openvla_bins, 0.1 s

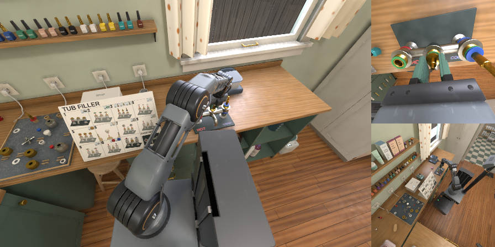R 160 -106 848, -5 48 87, 96 -22 18, 26. Base. Head -95 52. Camera 739, 0 -62 -79

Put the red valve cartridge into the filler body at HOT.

128 126 125 128 128 128 71 128 128 128 128 128
